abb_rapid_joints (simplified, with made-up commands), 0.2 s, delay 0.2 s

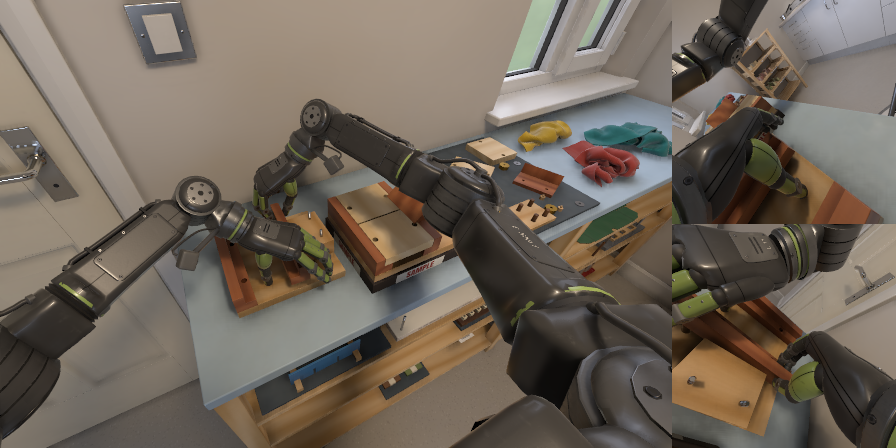R joints 75 29 -63 56 101 -77 -69, 605 -152 69, 10 3 -99, 4 100 3, 13, tips 16 33 124, 24 60 126, 7 61 125, -10 43 56, -22 42 51. L joints 71 3 -73 61 114 -75 -73, 439 -129 45, -12 -22 -97, 51 82 -25, 96, tips 16 12 123, 21 -106 124, 4 -106 125, -13 -107 122, -28 -104 102. Torso joints 339. Base. Camera 96 -39 513, 65 -33 -69, -45 -89 0
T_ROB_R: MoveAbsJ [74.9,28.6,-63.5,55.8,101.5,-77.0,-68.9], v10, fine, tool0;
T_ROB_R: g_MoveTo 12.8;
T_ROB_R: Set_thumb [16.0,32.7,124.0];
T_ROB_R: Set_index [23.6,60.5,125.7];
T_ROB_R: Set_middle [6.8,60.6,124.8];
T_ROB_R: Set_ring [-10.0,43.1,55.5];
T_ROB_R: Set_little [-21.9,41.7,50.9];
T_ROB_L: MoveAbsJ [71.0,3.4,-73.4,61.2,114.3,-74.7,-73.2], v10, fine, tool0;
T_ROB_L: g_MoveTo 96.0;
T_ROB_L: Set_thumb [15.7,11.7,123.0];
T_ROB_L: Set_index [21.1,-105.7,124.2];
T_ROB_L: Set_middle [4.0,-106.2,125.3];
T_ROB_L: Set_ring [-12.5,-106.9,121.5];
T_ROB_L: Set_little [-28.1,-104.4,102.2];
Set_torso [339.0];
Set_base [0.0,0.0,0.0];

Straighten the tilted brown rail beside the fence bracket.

T_ROB_R: MoveAbsJ [75.2,29.6,-62.9,58.0,101.1,-76.3,-68.2], v50, fine, tool0;
T_ROB_R: g_MoveTo 0.4;
T_ROB_R: Set_thumb [21.6,66.9,108.0];
T_ROB_R: Set_index [19.7,39.4,116.7];
T_ROB_R: Set_middle [5.4,46.5,117.7];
T_ROB_R: Set_ring [-10.1,43.4,55.3];
T_ROB_R: Set_little [-21.6,41.7,50.9];
T_ROB_L: MoveAbsJ [69.1,3.3,-72.8,59.1,115.2,-75.1,-76.2], v50, fine, tool0;
T_ROB_L: Set_thumb [14.1,13.2,122.4];
Set_base [0.0,-0.1,0.0];
